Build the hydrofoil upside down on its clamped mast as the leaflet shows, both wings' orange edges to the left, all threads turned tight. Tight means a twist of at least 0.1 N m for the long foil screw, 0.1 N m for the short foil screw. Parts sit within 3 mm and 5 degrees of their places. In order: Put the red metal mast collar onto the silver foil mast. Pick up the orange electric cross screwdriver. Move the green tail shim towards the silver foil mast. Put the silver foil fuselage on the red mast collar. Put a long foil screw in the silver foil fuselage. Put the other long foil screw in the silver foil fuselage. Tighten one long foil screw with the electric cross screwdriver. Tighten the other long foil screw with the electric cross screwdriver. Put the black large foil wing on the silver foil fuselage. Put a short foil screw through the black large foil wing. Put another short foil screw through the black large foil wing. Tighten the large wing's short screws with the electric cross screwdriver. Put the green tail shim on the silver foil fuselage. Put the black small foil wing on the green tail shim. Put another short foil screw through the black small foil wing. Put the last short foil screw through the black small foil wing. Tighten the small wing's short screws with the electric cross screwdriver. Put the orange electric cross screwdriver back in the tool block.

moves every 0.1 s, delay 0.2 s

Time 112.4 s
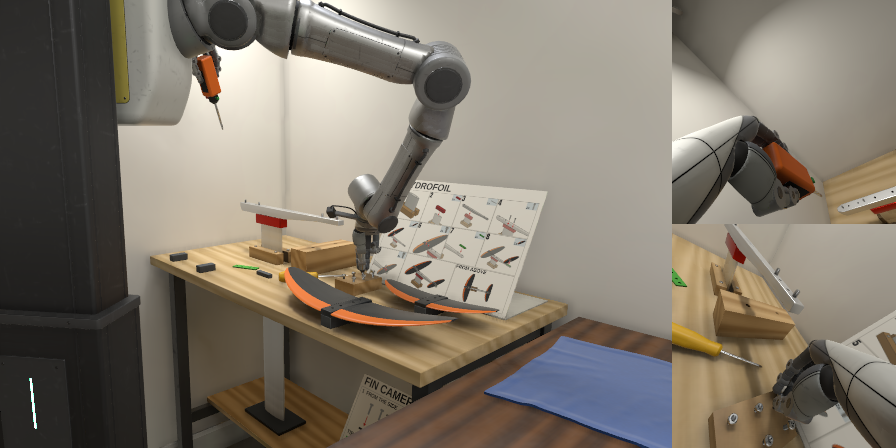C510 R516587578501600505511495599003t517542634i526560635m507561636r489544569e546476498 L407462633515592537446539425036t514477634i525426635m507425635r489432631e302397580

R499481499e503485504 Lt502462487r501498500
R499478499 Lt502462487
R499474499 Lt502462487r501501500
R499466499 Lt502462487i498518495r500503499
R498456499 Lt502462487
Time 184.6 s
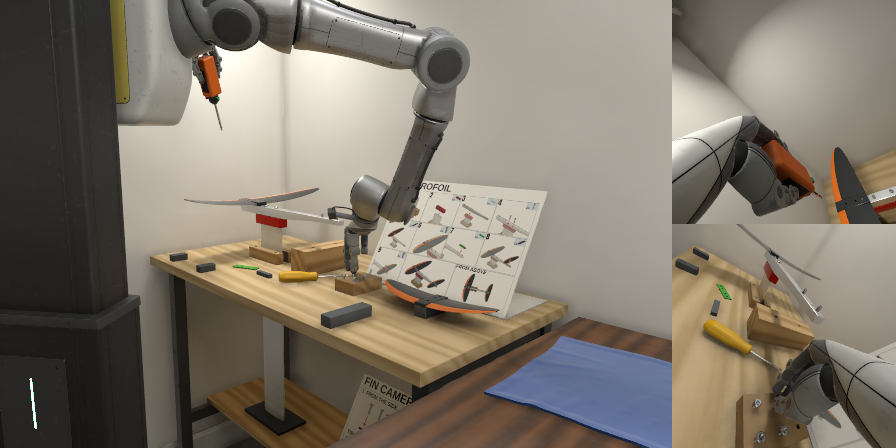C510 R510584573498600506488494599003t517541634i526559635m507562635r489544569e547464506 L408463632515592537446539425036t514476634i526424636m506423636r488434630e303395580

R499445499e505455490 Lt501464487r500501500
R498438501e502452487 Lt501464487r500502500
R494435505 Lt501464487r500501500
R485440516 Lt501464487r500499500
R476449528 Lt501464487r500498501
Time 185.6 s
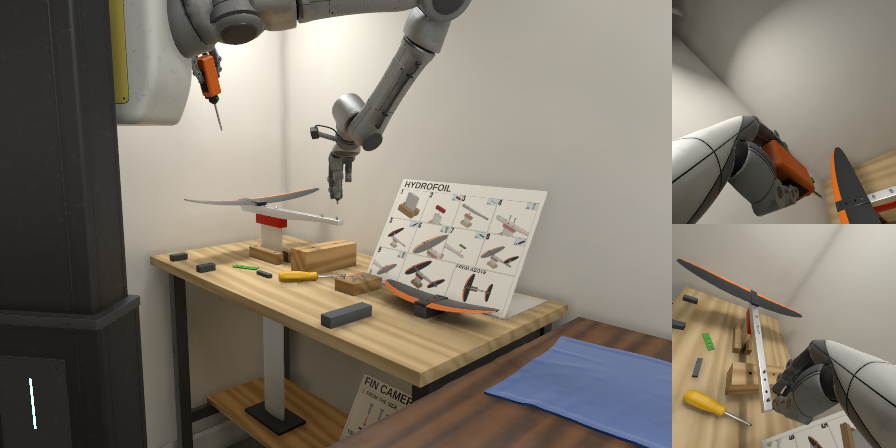C510 R497541588498600505488495599003t517541634i526559635m507562635r489544569e546435511 L408463632515592537446539425036t514476634i526424636m506423636r488433630e303395580

R456497550 Lt501464487
R457497550 Lt501464487m500515495r500499500
R457498551e464504556 Lt500464487
R457498552e461503553 Lt500464487
R457498553e457503550 Lt500464487r501501500
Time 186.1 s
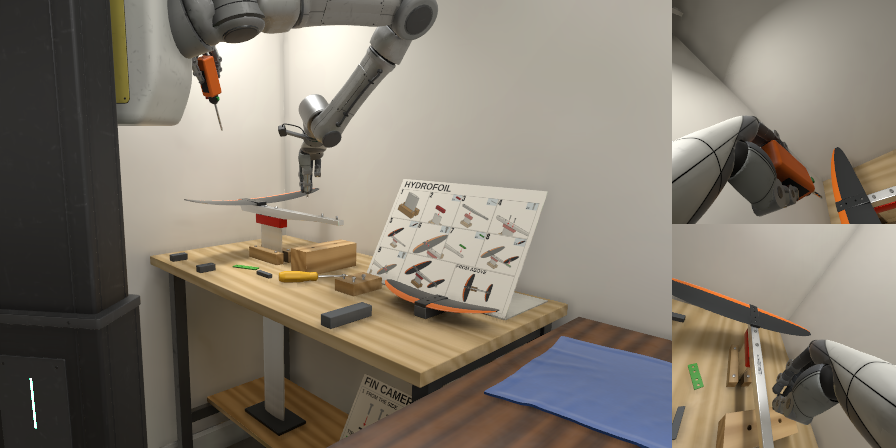C510 R474540617499600505489495599003t517541634i526559635m507562635r489544569e530438546 L408463632515592537446539425036t514476634i526424636m507423636r488433631e303395580

R457498552e456505545 Lt500464487
R457499551e453506542 Lt500464487
R458501551e449509540 Lt500464487r500499500
R458504550e446513537 Lt500464487
R461505547e448515531 Lt500464487
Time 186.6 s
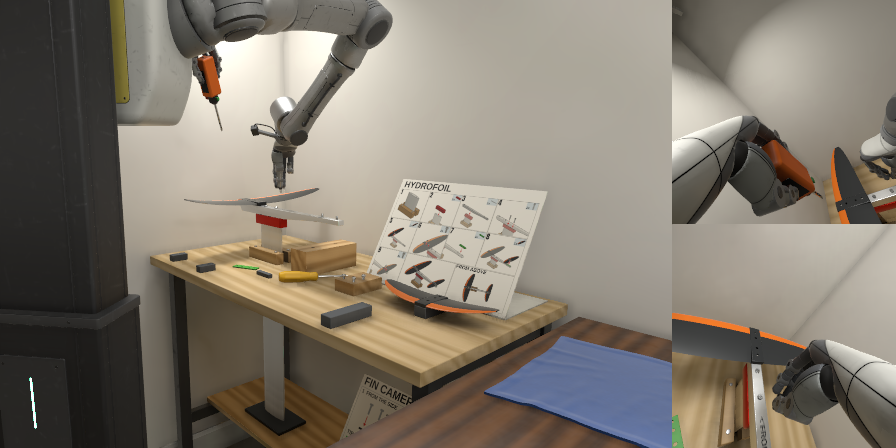C510 R453540644499600505489495599003t517541634i526559635m507562635r489544569e506439568 L408463633515592537446539425036t514476634i526424636m507423636r489433631e303395580

R466507541e452517525 Lt500464487r500501500
R477511528e464519517 Lt500464487r500502500
R487513515e478520510 Lt500464487r500501500
R496511505e490518505 Lt501464487r500498500
R500505500e495510502 Lt501464487
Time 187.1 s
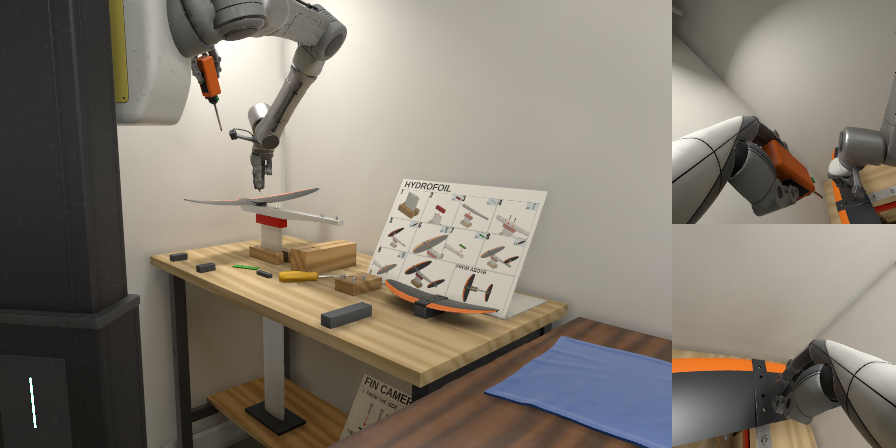C510 R437544663499600505488495599003t517541634i526560635m507562635r489544569e487443578 L407463633515592537446539425036t514476634i526424636m507423636r489433631e303395580

Lt501464487r500499500
Lt501464487r500503499
Lt501464487
Lt501464487r500501500
Lt501464487
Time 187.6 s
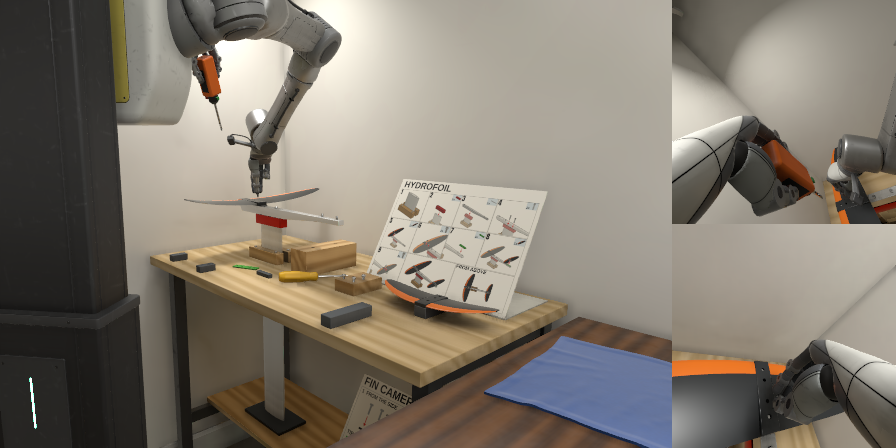C510 R436547665499600506489494599003t517541634i526560635m507562635r489544569e485447579 L407463632515592537446539425036t514476634i526424636m507423636r488434630e303395580

Lt501464487r500500501
Lt501464487r500499500
Lt501464487r500498500
R500499498 Lt501464487
R501499497 Lt501464487r500502500
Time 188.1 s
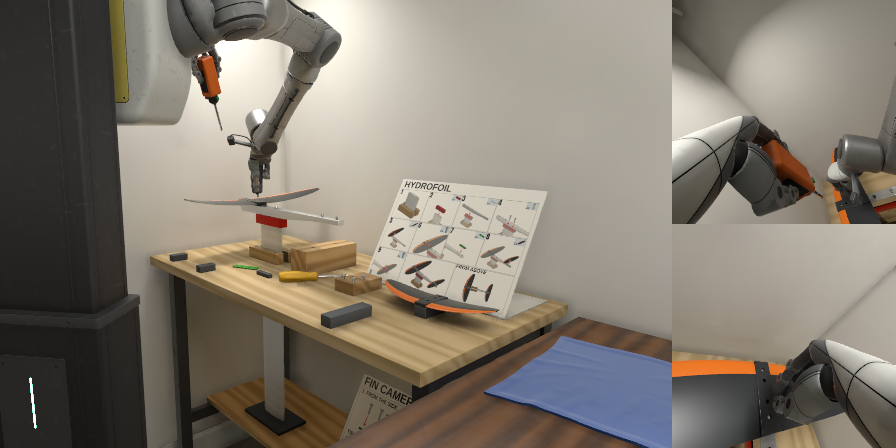C510 R436547665499600506489494599003t517541634i526560635m507562635r489544569e485447579 L407463632515592537446539425036t514476634i526424636m507423636r488433631e303395580

Lt501464487
Lt501464487
Lt501464487r501497501
Lt501464487r501496501
R498500499 Lt501464487
R494502499 Lt500464487r500500499
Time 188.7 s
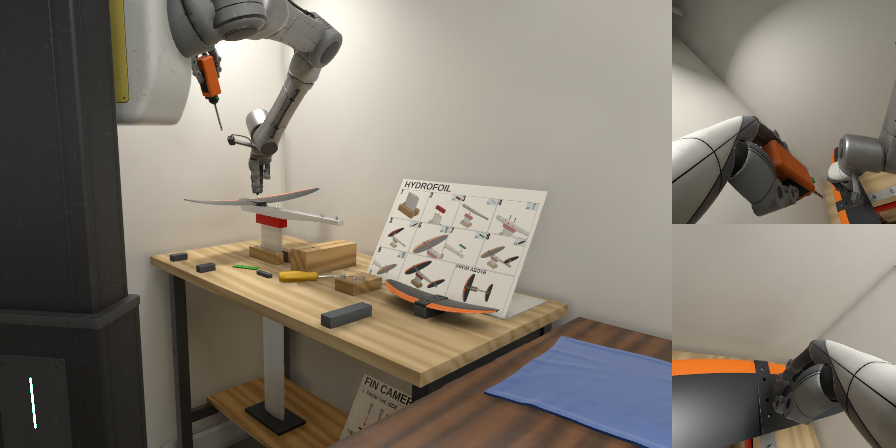C510 R436547665499600506489494599003t517541634i526560635m507562635r489544569e486447579 L407463632515592537446539425036t514475634i526424636m507423636r489432631e303395580

R493504499 Lt500464487r500501499
R496504498 Lt501464487r500502499
R499503498 Lt501464487r500503500
Lt501464487r500502500
Lt501464487r500500501
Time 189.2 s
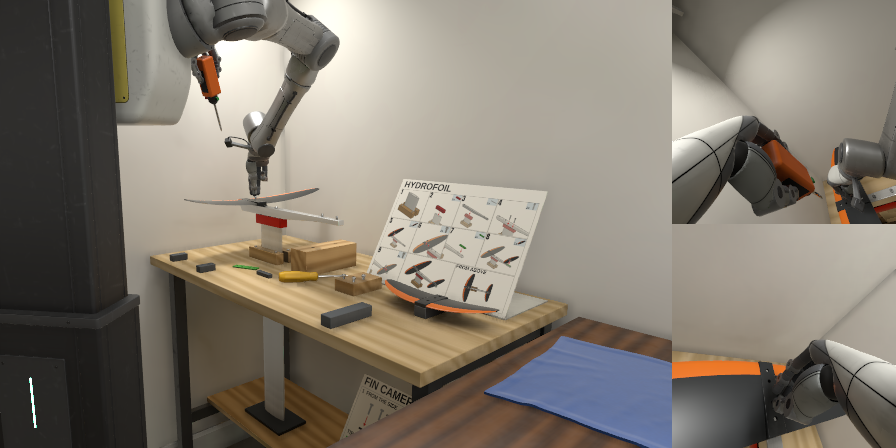C510 R434549665499600506489494599003t517541634i526560635m507562635r489544569e484449579 L407463633515592537446539425036t514476634i526424636m507423636r489433630e303395580

Lt501464487r500497501
Lt501464487
Lt501464487
Lt501464487r500499500
Lt501464487
R501500498 Lt501464487r500500499
Lt501464487r500501500
R500500498 Lt501464487r500502500
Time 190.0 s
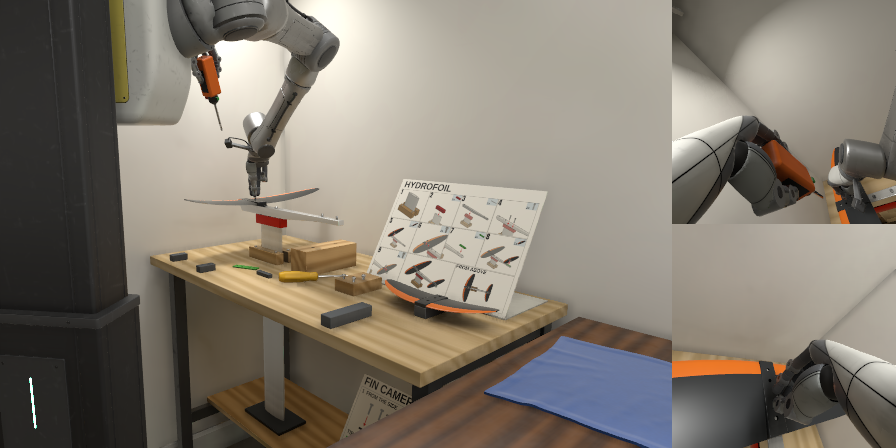C510 R434549665499600506489494599003t517541634i526560635m507562635r489544569e484449579 L407463632515592537446539425036t514475634i526424636m507423636r488432631e303395580

R500500498 Lt501464487
R500501498 Lt501464487r500498500
Lt501464487r500497500
R500501498 Lt501464487r500498500
R500502499 Lt501464488r501503499
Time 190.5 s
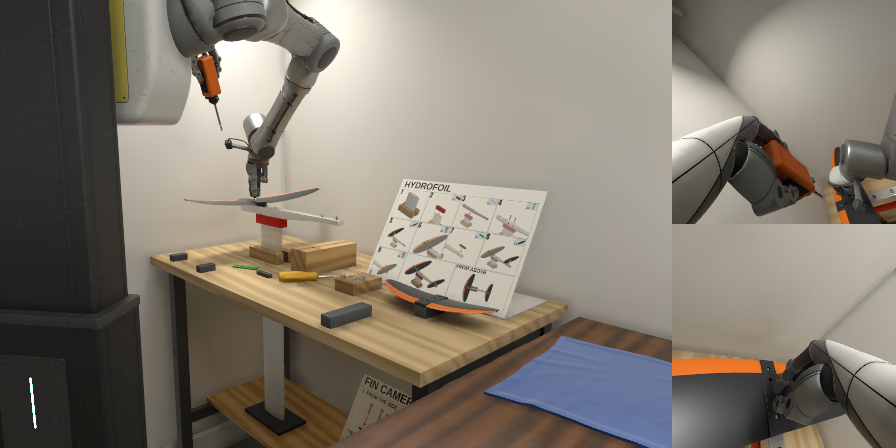C510 R434550665499600506489494599003t517541634i526559635m507561635r489544569e484450579 L407463632515592537446539425036t514475634i526424636m507423636r488433631e303395580

R500502499 Lt501464488r501504499
R500502499 Lt501464487
R500502498 Lt501464487r500501500
R500502498 Lt501464487r500499500
Lt501464487
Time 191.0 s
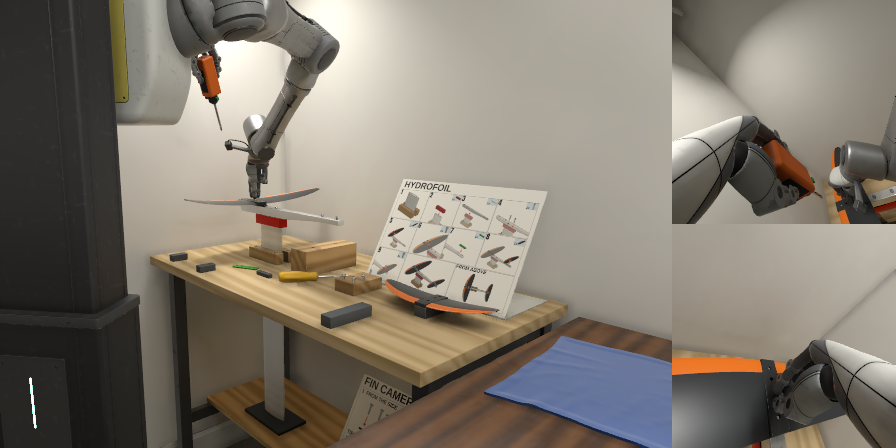C510 R434551665499600506489494599003t517541634i526560635m507561635r489544569e484451579 L407463632515592537446539425036t514476634i526424636m507423636r489434630e303395580

Ri499499500r500500499 Lt501464487
Lt501464487r500502499
Lt501464487r500503499
Lt501464487
Lt501464487r500502500
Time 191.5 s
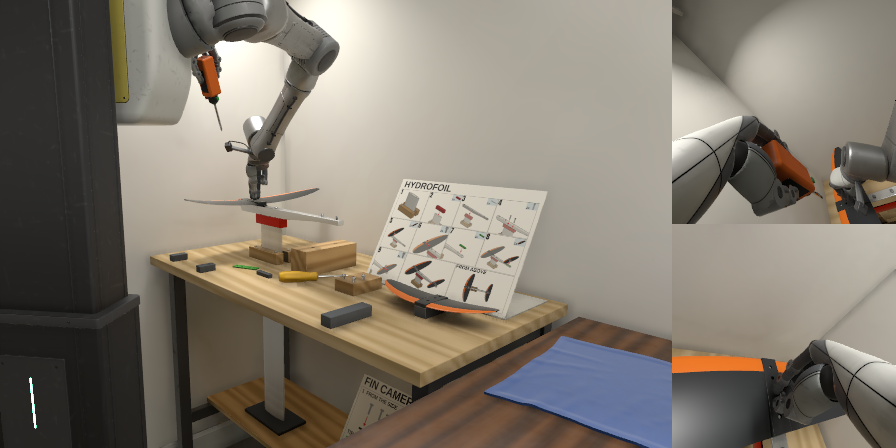C510 R434551665499600506489494599003t517541634i525560635m507561635r489544568e484451579 L407463632515592537446539425036t514476634i526424636m507423636r489433630e303395580

Rt500497500i500501500 Lt501464487r500501500
Lt501464487r500500501
Lt501464487r500499500
Rt500501500m500499500 Lt501464487r500498500
Rt500501500 Lt501464487
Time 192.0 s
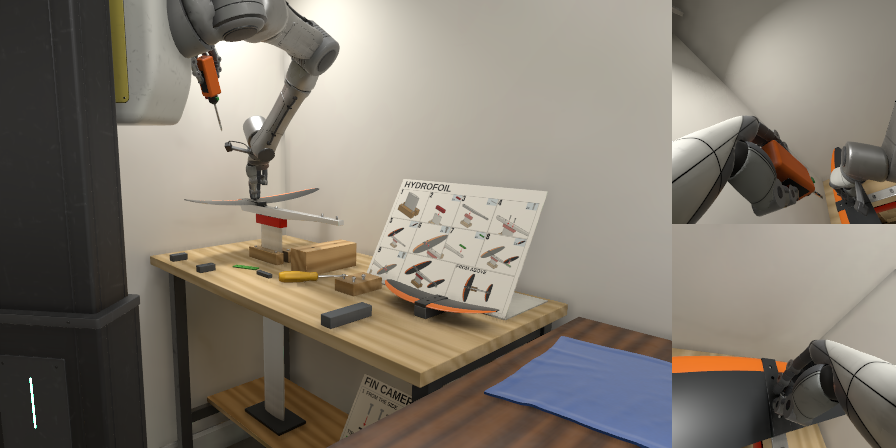C510 R434551665499600506489494599005t517539634i525560635m507561635r489544568e484451579 L407463632515592537446539425036t514476634i526424636m507423636r488433631e303395580

Lt501464487r500502500
Lt501464487r500504499
Lt501464487r500502500
Lt501464487r500498501
Lt501464487r500497501
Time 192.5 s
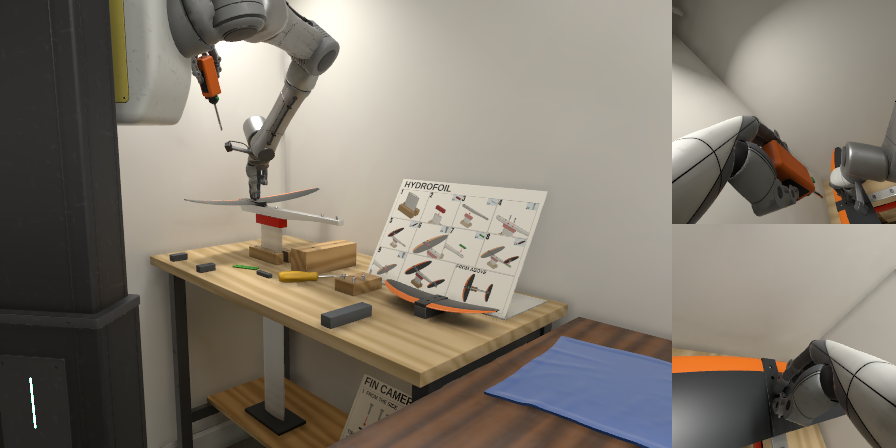C510 R434551665499600506489494599004t517540634i525560635m507560635r489544568e484451579 L407463632515592537446539425036t514476634i526424636m507423636r488434630e303395580

Lt501464487r500497501
Lt501464487r501499500
Lt501464488
Lt501464488r500501499
R501498498 Lt501464487
R501496498 Lt501464487r500502499
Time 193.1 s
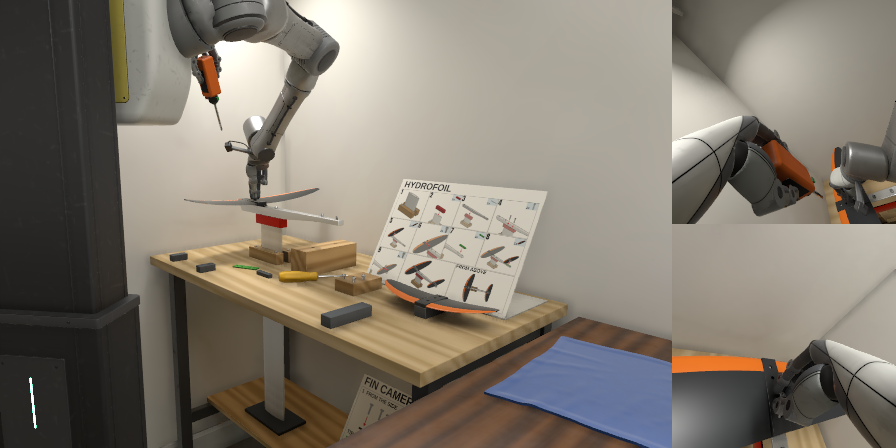C510 R434551665499600506489494599004t517540634i525560635m507560635r489544568e484451579 L407463632515592537446539425036t514476634i526424636m507423636r489432631e303395580

R500495498 Lt501464487r500503499
R500496498 Lt501464488
R501496498 Lt501464488r500502500
R501497497 Lt501464487r501500500
R501498497 Lt501464487r500498501
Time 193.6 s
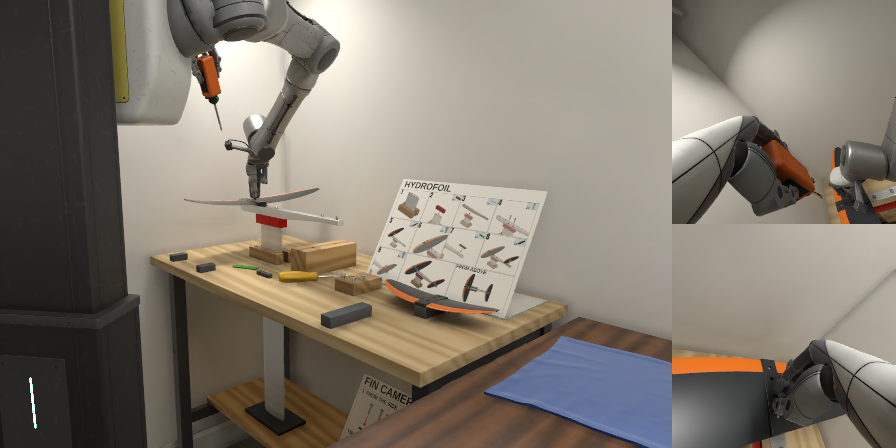C510 R434550665499600506489494599004t517540634i525560635m507560635r489544568e485450579 L407463632515592537446539425036t514476634i526424636m507423636r488434630e303395580

R501500496 Lt501464487
R502501496 Lt501464488r500499500
R501501497 Lt501464488
Lt501464488
Lt501464487r500501500
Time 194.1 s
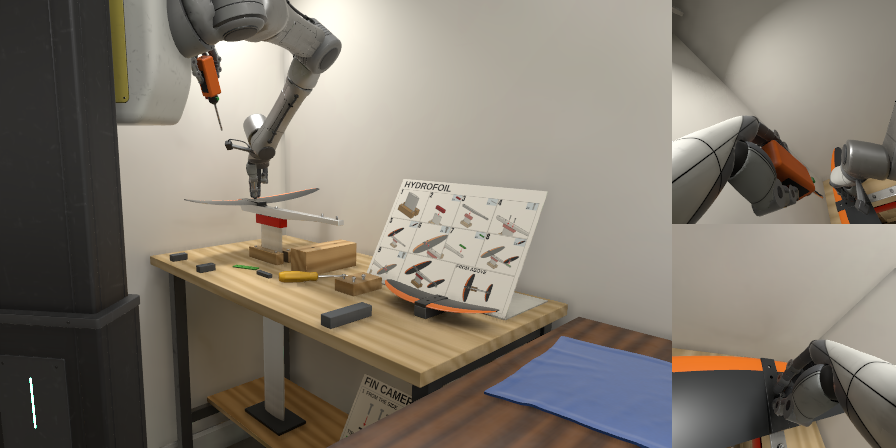C510 R435550664499600506489494599004t517540634i525560635m507560635r489544568e486450579 L407463632515592537446539425036t514476634i526424636m507423636r488433631e303395580

Lt501464487r500502500
Lt501464488r500501500
Lt501464488r500498500
Lt501464487
Lt501464487r500499500
Lt501464488r500503499
R500500498 Lt501464488
R500501498 Lt501464488r501501500
R500502498 Lt501464487i497520494r501499501
Lt501464487
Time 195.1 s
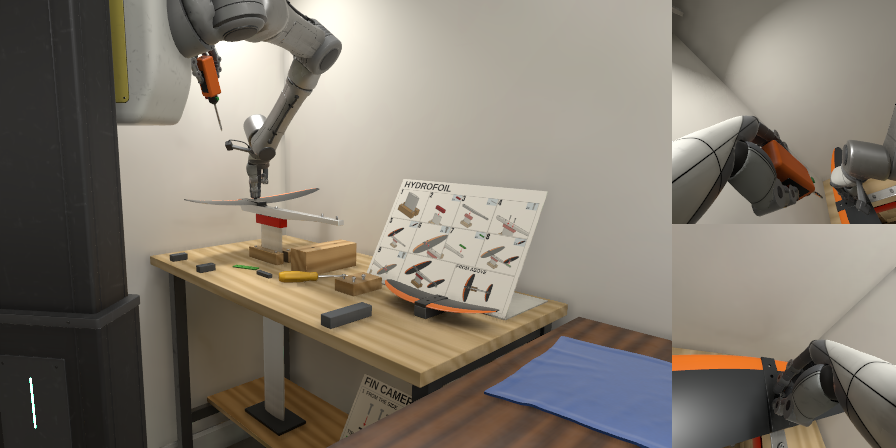C510 R434551664499600506489494599004t517540634i525560635m507560635r489544568e485451579 L407463632515592537446539425036t514476634i526424636m507423636r488434630e303395580

R501501499 Lt501464488r500499500
R501501499 Lt501464488r500498500
R500501499 Lt501464488
Lt501464488r500501500
R500500500 Lt501464488r500502500
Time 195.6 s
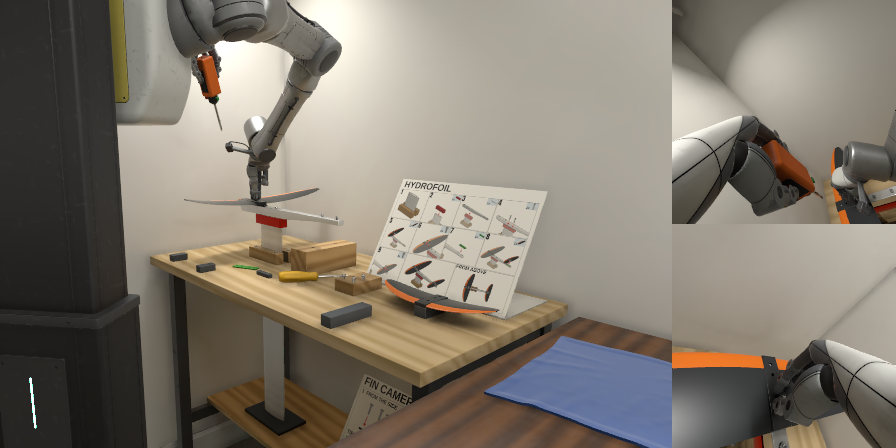C510 R435552664499600506489494599004t517540634i525560635m507560635r489544568e485452579 L407463632515592537446539425036t514476634i525424636m507423636r489433631e303395580

R500500501 Lt501464488r500501500
R500499501 Lt501464487r500498501
R500499501 Lt501464487r500497501
Lt501464487
Lt501464488
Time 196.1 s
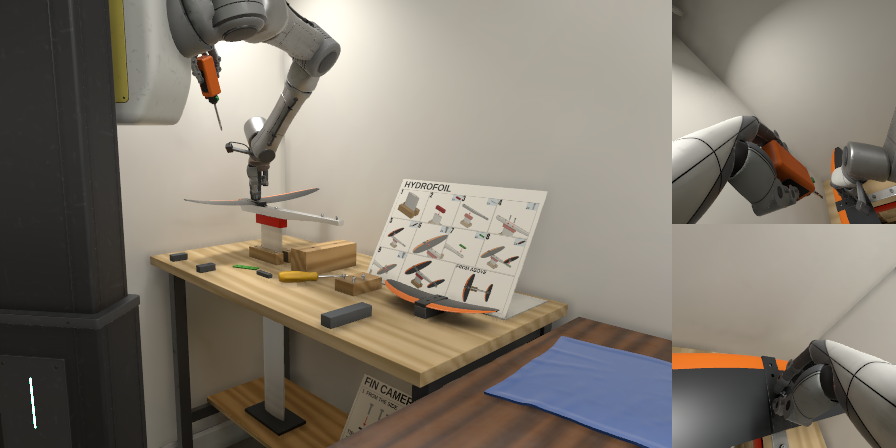C510 R435552665499600506489494599004t517539634i525560635m507560635r489544568e485452579 L407463632515592537446539425036t514476634i525424636m507423636r488434631e303395580

Lt501464488r500499500
Lt501464488
Lt501464488
Lt501464488
Lt501464487r501500500
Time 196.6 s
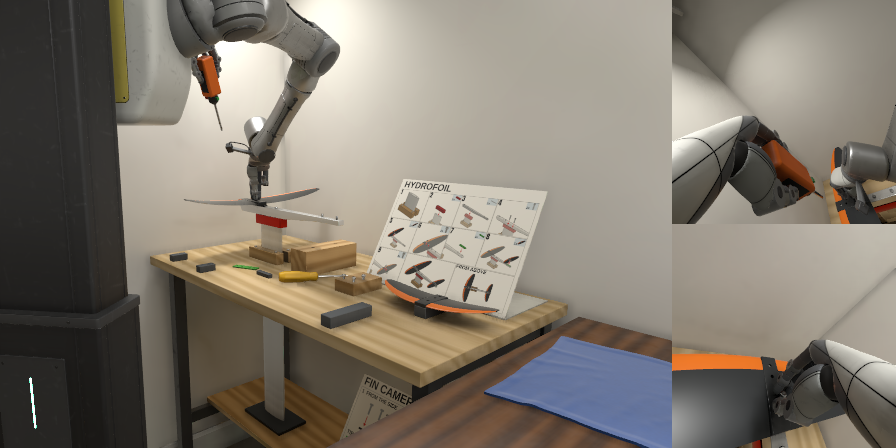C510 R434552665499600506489494599004t517540634i525560635m507560635r489544568e484452579 L407463632515592537446539425036t514476634i525424636m507423636r488433631e303395580

Rt499497500i500501500m500501500 Lt501464487
Lt501464488
Rm500501500 Lt501464488r500499500
Ri500501500m500501500 Lt501464487
Rm500502500 Lt501464487
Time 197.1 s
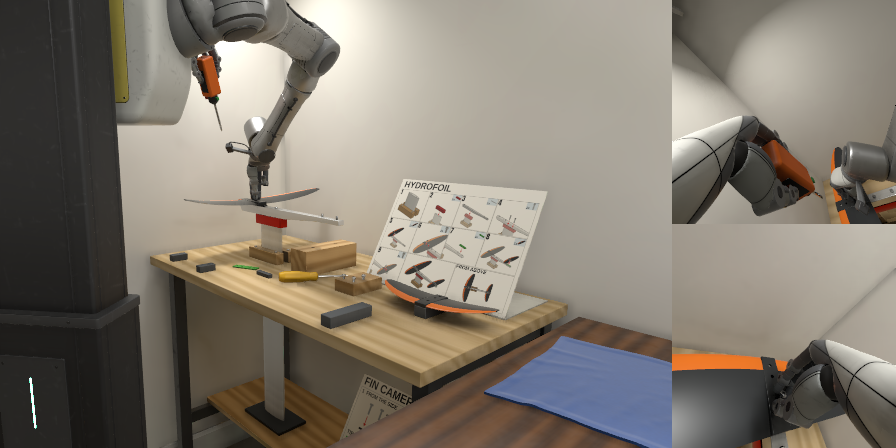C510 R434552665499600506489494599007t516538634i525561635m507561635r489544568e484452579 L407463632515592537446539425036t514476634i525424636m507423636r489433631e303395580

Rt500501500 Lt501464487r500501500
Ri500501500m500501501 Lt501464488
Lt501464488
R500499499 Lt501464487r500498500
Lt501464487
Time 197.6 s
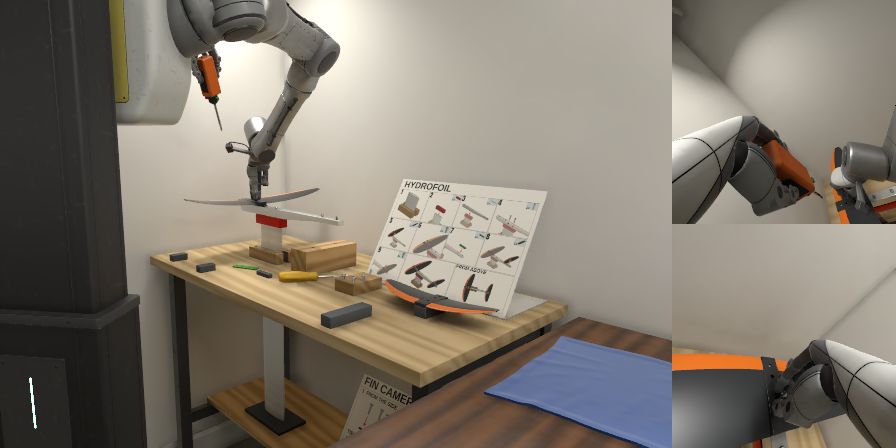C510 R434552665499600506489494599008t517538634i525562635m507563636r489544568e484452579 L407463632515592537446539425036t514476634i525424636m507423636r489434631e303395580

Lt501464487r500499500
Rt500499500 Lt501464487r500502500
Lt501464488
Rt500501500i500499500m500499500 Lt501464487r500501500
Rt500501500 Lt501464487r500497501
Lt501464487
Ri500499500m500499500 Lt501464487r500498500
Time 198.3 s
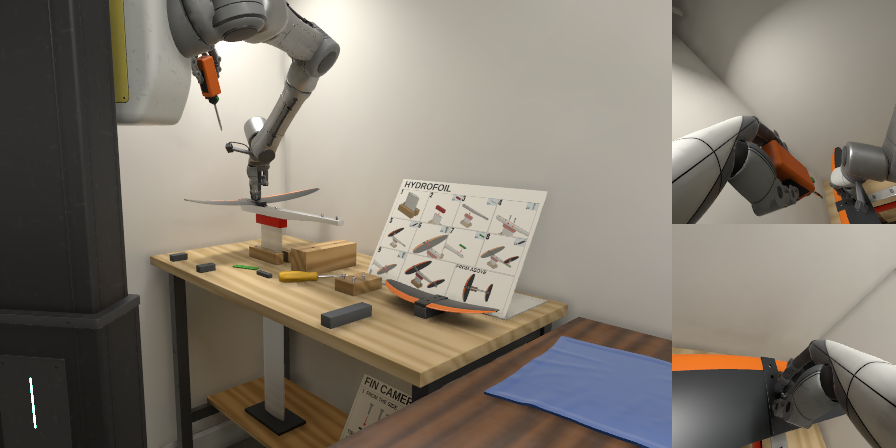C510 R434552665499600506489494599008t517538634i525562635m507562636r489544568e484452579 L407463632515592537446539425036t514476634i525424636m507423636r488434631e303395580

Lt501464487r501500500
Rm500499500 Lt501464488
Ri500499500 Lt501464487r500501500
Lt501464487r500499500
Rm500499500 Lt501464487
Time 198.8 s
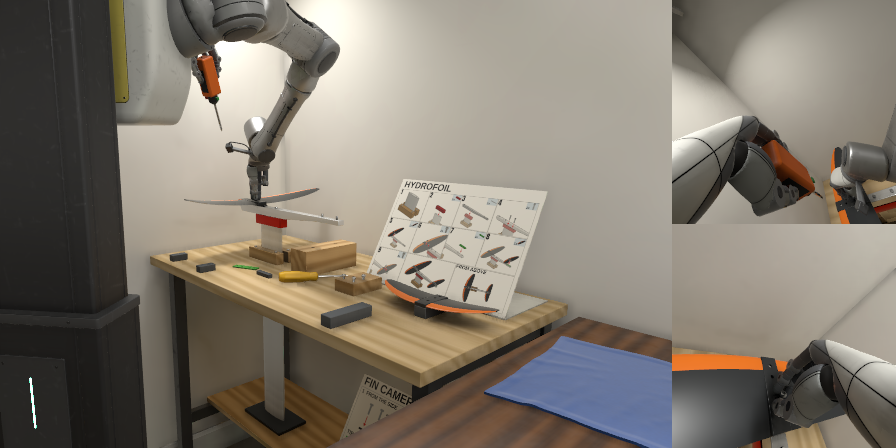C510 R434552665499600506489494599006t517539634i525561635m507561636r489544568e484452579 L407463632515592537446539425036t514476634i525424636m507423636r489433631e303395580

Lt501464487
Lt501464487r500501500
Lt501464487
Lt501464487
R500499498 Lt501464487r500499500
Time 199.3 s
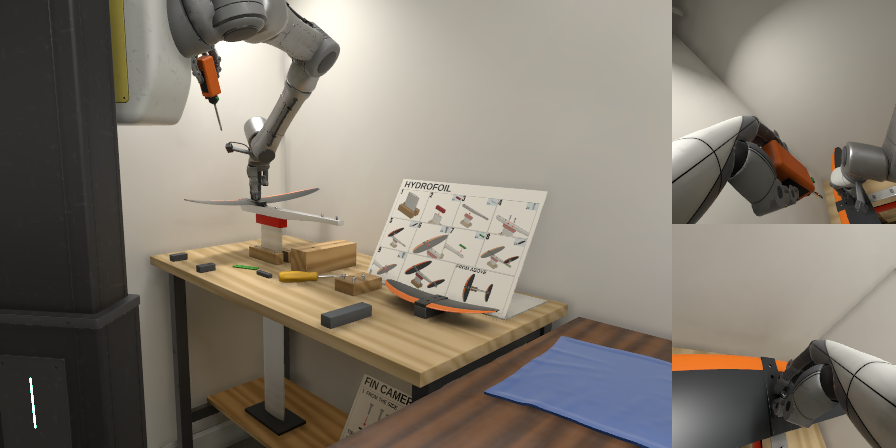C510 R434552665499600506489494599005t517539634i525560635m507560636r489544568e484452579 L407463632515592537446539425036t514476634i525424636m507423636r488433631e303395580

R499499498 Lt501464487
R499498497 Lt500464487
R499498496 Lt500464487r500501500
Lt500464487
R500499496 Lt500464487
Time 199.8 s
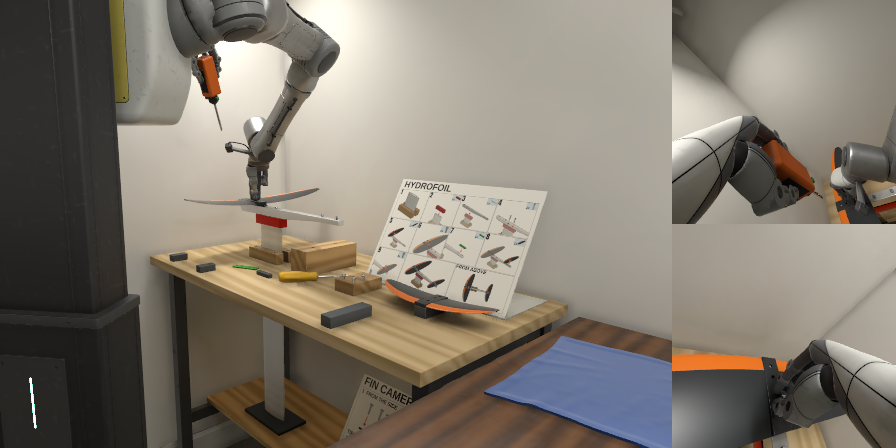C510 R434552665499600506489494599005t517539634i525560635m507560636r489544568e485452579 L407463632515592537446539425036t514476634i525424636m507423636r488433630e303395580

Lt500464487r500498500
R501499496 Lt500464487
Lt500464487r501500500
R501499497 Lt500464487r501502500
R500499497 Lt500464487
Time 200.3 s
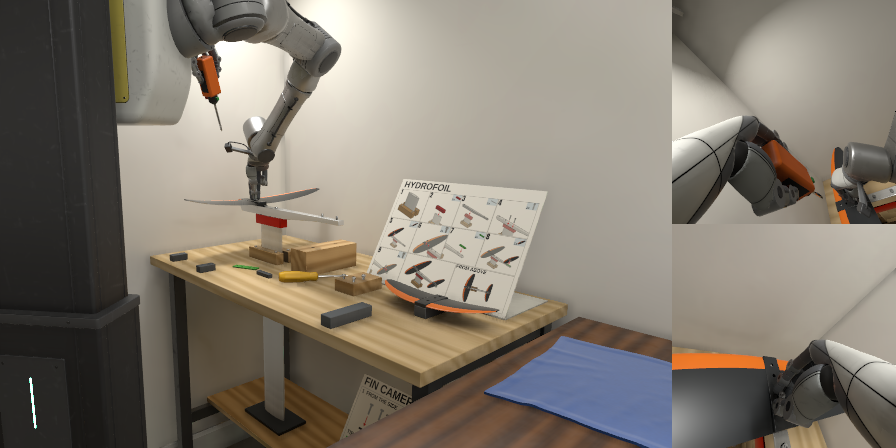C510 R434552664499600506489494599005t517539634i525560635m507560636r489544568e485452579 L407463632515592537446539425036t514476634i525424636m507423636r488433630e303395580

Lt500464487r500499500
Lt500464487r500498501
Lt500464487r500499500
Lt500464487r500501500
Lt500464487r500499500
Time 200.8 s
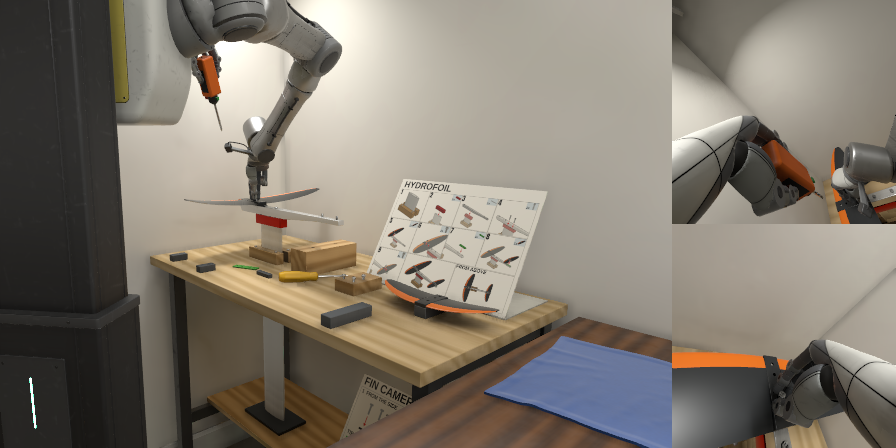C510 R434552663499600506489494599005t517539634i525560635m507560636r489544568e486452579 L407463632515592537446539425036t514476634i525424636m507423636r489433631e303395580

Lt500464487r500499500
Lt500464487
R501499499 Lt500464487r500501500
R501499500 Lt500464487r500502500
Lt500464487r500501500
R500499500 Lt500464487r500498501
R500499501 Lt500464487r500497501
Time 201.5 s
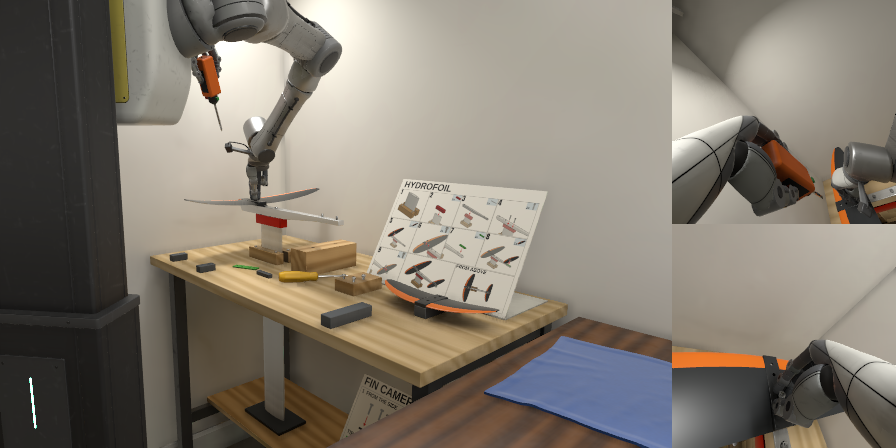C510 R434552664499600506489494599005t517539634i525560635m507560636r489544568e485452579 L407463632515592537446539425036t514476634i525424636m507423636r488434631e303395580

R500499501 Lt500464487
Lt500464487r500499500
R500499500 Lt500464487
Lt500464487
R500499500 Lt500464487r501500500
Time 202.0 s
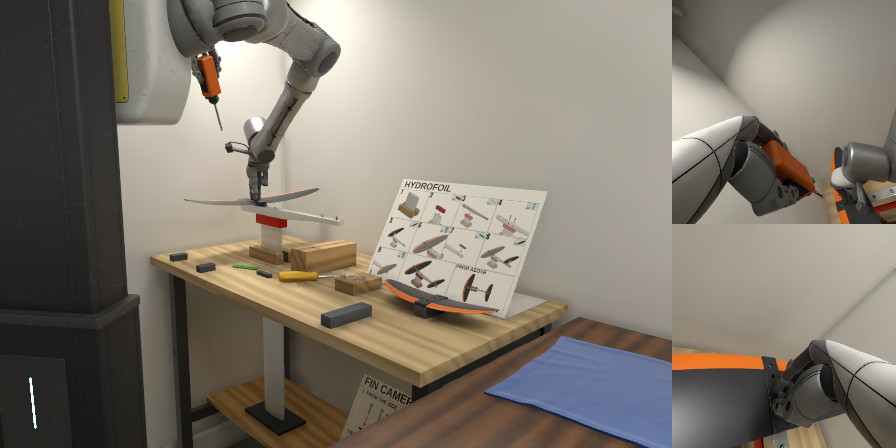C510 R434552664499600506489494599005t517539634i525560635m507560636r489544568e485452579 L407463632515592537446539425036t514476634i525424636m507423636r488433631e303395580

Lt500464487
Lt500464487
Lt500464487i498520494
Lt500464487
Lt500464487
